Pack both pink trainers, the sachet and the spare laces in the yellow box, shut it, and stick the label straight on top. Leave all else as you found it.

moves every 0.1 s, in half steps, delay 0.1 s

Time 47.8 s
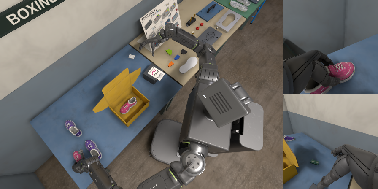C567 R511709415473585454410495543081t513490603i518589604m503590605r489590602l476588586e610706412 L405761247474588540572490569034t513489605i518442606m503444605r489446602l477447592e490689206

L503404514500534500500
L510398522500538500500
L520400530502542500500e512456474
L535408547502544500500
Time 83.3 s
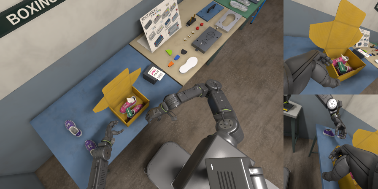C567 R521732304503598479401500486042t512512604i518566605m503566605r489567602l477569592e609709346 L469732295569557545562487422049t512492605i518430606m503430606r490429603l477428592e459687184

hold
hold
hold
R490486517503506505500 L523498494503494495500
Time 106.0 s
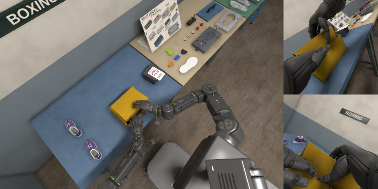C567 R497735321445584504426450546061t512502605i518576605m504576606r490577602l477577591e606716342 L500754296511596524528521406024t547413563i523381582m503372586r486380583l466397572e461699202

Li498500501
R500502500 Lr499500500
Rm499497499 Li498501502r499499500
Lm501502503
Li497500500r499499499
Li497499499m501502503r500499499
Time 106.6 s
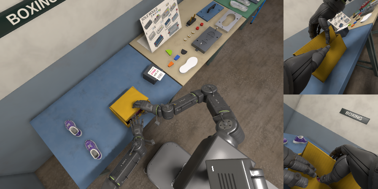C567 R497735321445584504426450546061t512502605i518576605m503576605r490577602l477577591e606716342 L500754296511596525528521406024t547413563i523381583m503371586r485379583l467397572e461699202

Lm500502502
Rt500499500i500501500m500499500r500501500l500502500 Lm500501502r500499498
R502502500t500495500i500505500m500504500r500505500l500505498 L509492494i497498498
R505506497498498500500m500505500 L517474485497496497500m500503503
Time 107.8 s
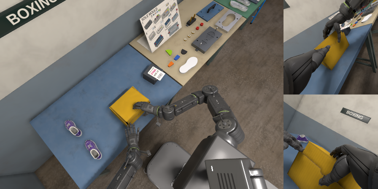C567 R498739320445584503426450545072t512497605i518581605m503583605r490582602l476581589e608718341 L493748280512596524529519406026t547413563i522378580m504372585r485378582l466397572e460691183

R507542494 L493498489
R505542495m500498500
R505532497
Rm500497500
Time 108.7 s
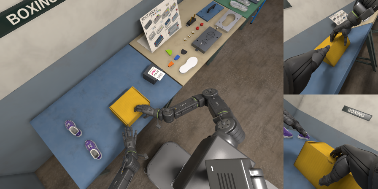C567 R499748319445584503426450545072t512497605i518581605m504582605r490582602l477581589e611722338 L490747277513596523530519406026t547413563i522378580m504371585r485378582l466397572e460689179

R513478493501500504500t500501500i500499500r500498500l500499501e505492505 L482482511492506502500
R524460490506502509500t500506500i500493500m500493500r500493500l500494502e518488506 L460466522486514502500
R547448505514508513500t500511500i500488500m500489500r500488500l500489502e543482506 L431452538480526503500
R568454530521512517500t500511500i500489500m500489500r500489500e566476502 L410450545480534503500
R581472558525518516500t500502500i500499500m500499500r500494500l500496500e585466501 L397468551489542505500
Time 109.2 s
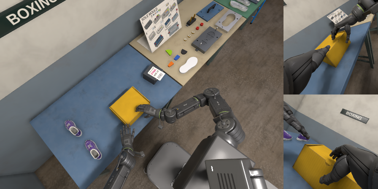C567 R501745318443582505427447544064t513501605i518577605m503577605r490578602l477577591e613720338 L487745279513597518525514404026t547413563i522378580m504371585r485378582l466397572e458682183

R586490579529518515500t500507500i500497500m500498500r500497500l500499500 L390486553502544508500e494444557
R583504592529518515500t500503500m500498500 L387488558505544513500
R579514600527516516500t500502500i500498500m500498500 L389478559504544517500
R576518603523514517500t500506499i500495499m500496499 L401468556501544518500
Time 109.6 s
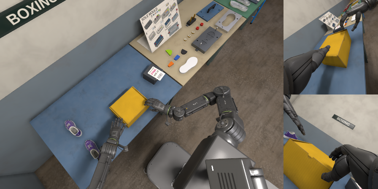C567 R515740331437574523438434542046t513510605i518569605m503570606r490569602l477570591e627714338 L468741288512599509499509400026t547413563i522378580m504371585r485378582l466397572e457671192

R572522605522512515500t500501500i500499500m500499500 L413464549498542517500
R569524608520510515500 L431466538498536515500
R567526609520510515500t500498500e529464501 L447474528499528513500
R564526612518508514500i500501500 L467482517500518508500
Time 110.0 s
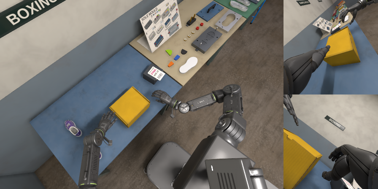C567 R527744348433564537447424537042t512513605i518567605m503568605r490568602l477570592e638706337 L452736296505600506475507403026t547413563i522378580m504371585r485378582l466397572e457675201

R564526612516508513500t500499500
R562524612513506511500
R561524610511506510500
R560522605508504506500
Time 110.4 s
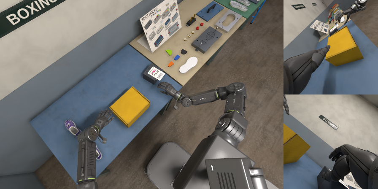C567 R537748367430555545455417532044t512511605i518568605m503568606r490568602l477570592e641702338 L448734299502600505467506406026t547413563i522378580m504371585r485378582l466397572e457676205

R555522595505504505500
R545516581505502503500
R537512563
R522506538502502501500
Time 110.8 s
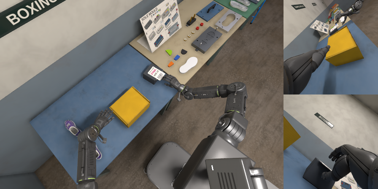C567 R546751384429551548458414529044t512511605i518568605m503568606r490568602l477570592e641701338 L448734299502600505467506406026t547413563i522378580m504371585r485378582l466397572e457676205

R513504517
hold
hold
R500498498
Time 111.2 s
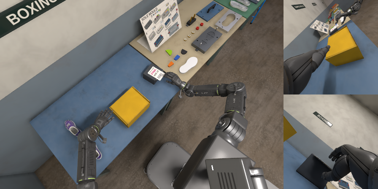C567 R549752389429550549459413529044t512511605i518568605m503568606r490568602l477570592e640702338 L448734299502600505467506406026t547413563i522378580m504371585r485378582l466397572e457676205

hold
hold
hold
R500496498 L500500498
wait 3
R491500504t500503500i500497500m500497500r500497500l500496500
R480502511t500505500i500495500m500495500r500495500l500494500
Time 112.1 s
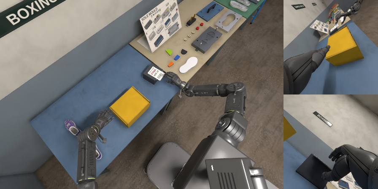C567 R548752389429550549459414529044t512511605i518568605m503568606r490568602l477570592e640702338 L448734299502600505467506406026t547413563i522378580m504371585r485378582l466397572e457676205

R471504518i500495500m500495500l500494500
R468504519t500505500i500495500m500494500r500495500l500494500
R468504521t500504500i500495500m500494500r500495500l500494500
R470502518t500504500i500495500m500494500r500495500l500494500
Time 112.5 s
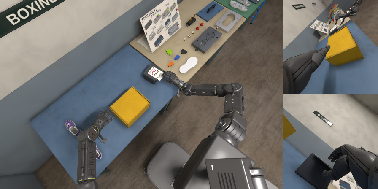C567 R544753391429550549459414529034t512516605i518562605m503562606r490563602l477563592e638705338 L448734299502600505467505406026t547413563i522378580m504371585r485378582l466397572e457676205

R478500512t500504500i500495500m500494500r500495500l500495500
Rt500505500i500495500m500494500r500495500l500495500
Rt500505500i500495500m500494500r500495500l500495500
Rt500505500i500495500m500494500r500495500l500495500
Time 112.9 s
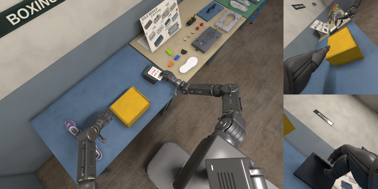C567 R540754394429550549459413529022t513521605i518556605m503555606r490557602l476556592e634708339 L448734299502600505467506406026t547413563i522378580m504371585r485378582l466397572e457676205

Rt500505500i500495500m500494500r500495500l501495500
Rt500505500i500495500m500494500r500495500l501495500
Rt500505500i500495500m500499499r500495500l500495500
Rt500505500i500495500r500495500l500495500
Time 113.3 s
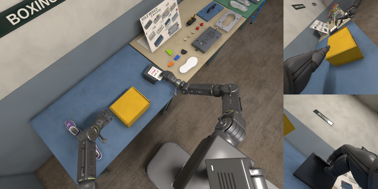C567 R540753394429550549459413529011t513526605i518550605m503549606r490551602l477550592e634708339 L448734299502600505467506406026t547413563i522378580m504371585r485378582l466397572e457676205

Rt500506500i500495500r500495500l500495500
Rt500506500i500499500r500495500
Rt500506500i500500499r500497500
Rt500504498i500495498m500499500r500499499l500499500 L500498498
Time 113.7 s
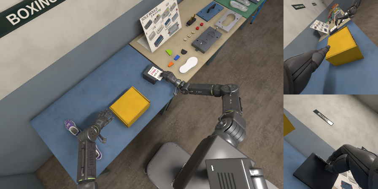C567 R540753394429550549459413529004t513532605i518548606m503549605r490546603l477544592e634708339 L448734299502600505467506406026t547413563i522378580m504371585r485378582l466397572e457676205

Rt501508497i500492498m500498500r500497499
Rm500498499
Rt501508497i499492498m500497499r500497499l500499500
Rt501509497i499492497r500497499
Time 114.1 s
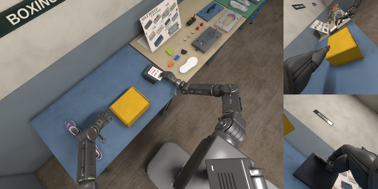C567 R540753394429550549459413529001t513534604i518547606m503548605r489546603l477543592e634708339 L448734299502600505467506406026t547413563i522378580m504371585r485378582l466397572e457676205

Rt501510497i499491497r501496498
Ri499490497m501497499
R501496498t501511496
R503482497t501512495i499489496m500496499
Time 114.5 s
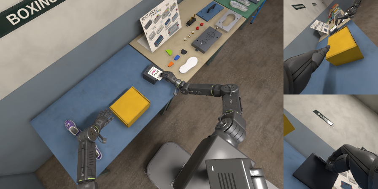C567 R540753394429550549459413528000t513535604i518546606m503547605r490545603l477542592e634708339 L448734299502600505467506406026t547413563i522378580m504371585r485378582l466397572e457676205

R505466497t501513494i499489495m500496498
R507454494
R512442491
R514434488
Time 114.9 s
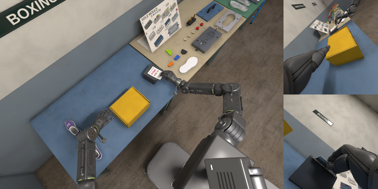C567 R540750394429550549459414529000t513536604i518545606m503546604r490544602l477542592e636705339 L447734299502600505467505406026t547413563i522378580m504371585r485378582l466397572e457676205

R513426486t502511496m500496499r499500500l500499500
R513422484
R502418475
R481416459
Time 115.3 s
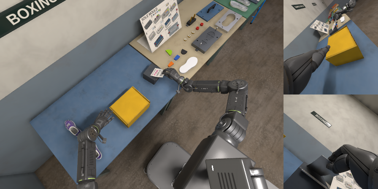C567 R543738392429550549459414529000t513537603i518544605m503546605r489542601l476542592e641696340 L448734299502600505467506406026t547413563i522378580m504371585r485378582l466397572e457676205

R459418442500504500500
R441422428
R425432418500506500500
R418444412500506500500m500495497
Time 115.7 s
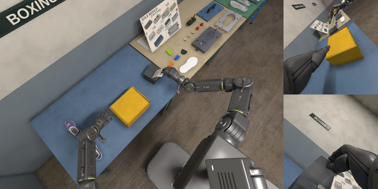C567 R538725385430550551459414530000t513537603i518544605m503546605r489542601l476541592e643689341 L448734299502600505467505406026t547413563i522378580m504371585r485378582l466397572e457676205

R415458408502506501500e451564508
R412474405502506500500e436578508
R410486405502506500500e421588506
R409494403500506500500e409596498
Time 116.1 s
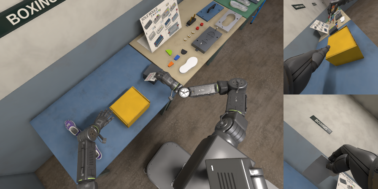C567 R524718371432550554461413531000t513536604i518544605m503546605r489542601l476541592e637698342 L448734299502600505467505406026t547413563i522378580m504371585r485378582l466397572e457676205

R409498403500506500500e399596491
R409498401500506500500e388592483
R407498402500506500500e381586477
R407498402500506500500e376580468
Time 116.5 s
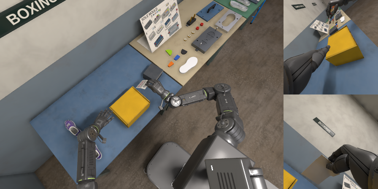C567 R510717356434550556462413533000t513536604i518544605m503546605r489542601l476541592e622713341 L447734299502600505467505406026t547413563i522378580m504371585r485378582l466397572e457676205

R410498405500506500500e377570461
R415498408500506500500
R424496418e394558442
R437498429500504500500e415556435
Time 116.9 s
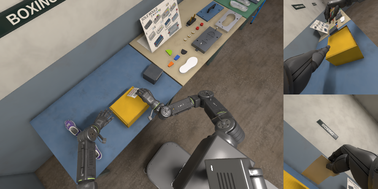C567 R495717341436550559463413534000t513536604i518544605m503546605r489542601l476541592e602726335 L447734299502600505467506406026t547413563i522378580m504371585r485378582l466397572e457676205

R456498449e440544443
R476498469e466526463
hold
hold
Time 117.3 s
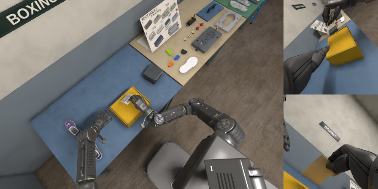C567 R486717332438550560464414535000t513536604i518544605m503546605r489542601l476541592e590733326 L447734298502600505467506406026t547413563i522378580m504371585r485378582l466397572e457676205

hold
hold
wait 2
R504500501
R507500502t502510496i498490496m501495497
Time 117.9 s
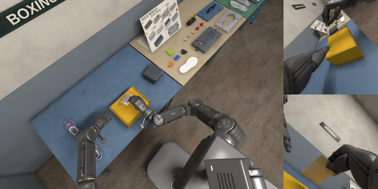C567 R485717331438550560464414535000t513536604i518544605m503546605r489542601l476541592e590733325 L447734298502600505467506406026t547413563i522378580m504371585r485378582l466397572e457676205

hold
R504500501
hold
hold
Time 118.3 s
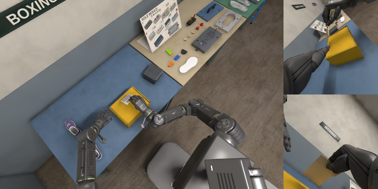C567 R486717332437550560464414535000t512536604i516544605m503545604r489542601l476541592e591733326 L447734299502600505467506406026t547413563i522378580m504371585r485378582l466397572e457676205

R500516500500498500500
R499532502500496500500
R499542502
R500542502
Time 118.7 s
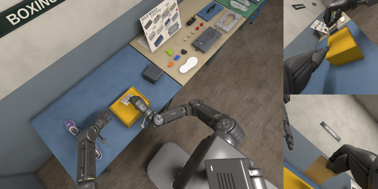C567 R485721332437550559463414535000t512536604i516544605m503545604r489542601l476541592e591734325 L447734298502600505467506406026t547413563i522378580m504371585r485378582l466397572e457676205

R503540497
R509538494
R514536488498500499500
R518534483
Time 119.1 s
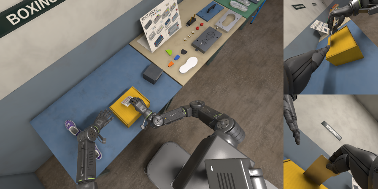C567 R486727331436550559463414534000t512536604i516544605m503545604r489542601l476541592e593735324 L447734298502600505467506406026t547413563i522378580m504371585r485378582l466397572e457676205

R520534482495500497500
R518534483495500495500e514506497
R517536485494500491500
R514536488491500490500
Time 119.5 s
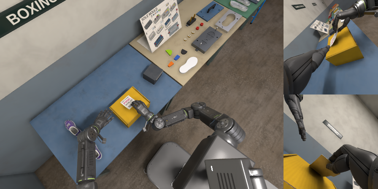C567 R488733329437553557462415536000t512536604i516544605m503545604r489542601l476541592e596737322 L447734298502600505467506406026t547413563i522378580m504371585r485378582l466397572e457676205

R512532491489500488500
R508526492489498488500
R507516494491498490500
hold
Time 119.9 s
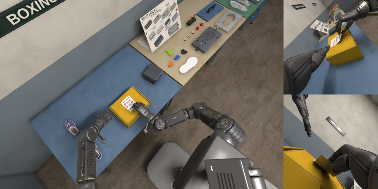C567 R490739327441560554456420541000t512536604i516544605m503545604r489542601l476541592e597738321 L447734299502600505467506406026t547413563i522378580m504371585r485378582l466397572e457676205

hold
hold
hold
L520504513
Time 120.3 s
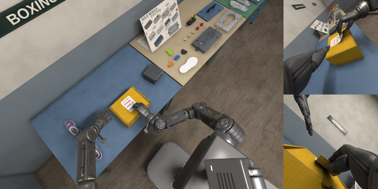C567 R490739327442562553454421542000t512536604i516544605m503545604r489542601l476541592e598738321 L447734299502600505467506406026t547413563i522378580m504371585r485378582l466397572e457676205

L540512529e503496528
L561518546e506494548
L573522558
L580524564
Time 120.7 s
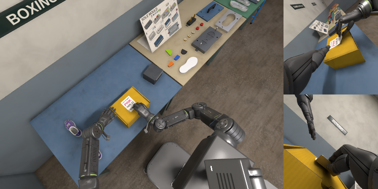C567 R490739327442562553454421542000t512536604i516544605m503545604r489542601l476541592e598738321 L453736303502600505468505406026t547413563i522378580m504371585r485378582l466397572e457676208

L582528564500498500500
L570532555
L554538542
L533542525
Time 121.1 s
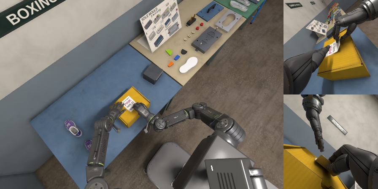C567 R490739327442562553454421542000t513536604i516544605m503545604r489542601l476541592e598737321 L465741313502600505468505405026t547413563i522378580m504371585r485378582l466397572e460676218

Rt501510497i500489496 L519544510
L509544502e506526515
L503540497e505520511
L500528498e504516507
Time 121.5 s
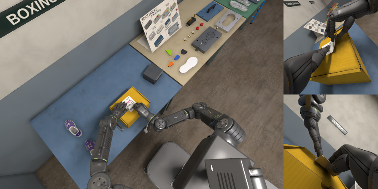C567 R490739327442562553454421542000t512536604i516544606m503545604r489542601l476541592e598738321 L468748316502600505468505405026t547413563i522378580m504371585r485378582l466397572e461680222

hold
L501508498m500501502r501503502
Lm500501502r501503503
Lm499503503r501501501
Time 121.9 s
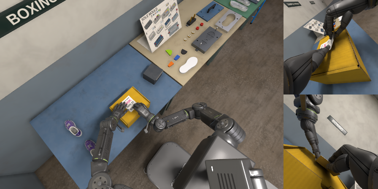C567 R490739327442562553454421542000t512536604i516544606m503545604r489542601l476541592e598738321 L468750316502600506468507405027t547413563i522378580m504368582r485377581l466397572e461681223

Lm499503504
Rt501506498i500495498m500498499 Lm499504505r500502502
Rt500501500i500501500m500499500
Rt500499500m500501500r500501500l500501500 Lm499505506
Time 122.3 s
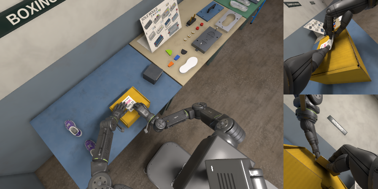C567 R490739327442562553454421542000t512535604i516544606m503545604r489542601l476541592e598738321 L468750316502600507468507405027t547413563i522378580m504368582r485377580l466397572e461682222

Rt500498500i500502500m500502500r500502500l500502500 Lm499505506
Rt500497500i500502500m500503500r500503500l500503500 Lm499506507
Rt500497500i500503500m500503500r500504500l500504500 Lm499506507r500502503
Rt500492500i500507500m500507501r500508500l500510500 Lm499507508
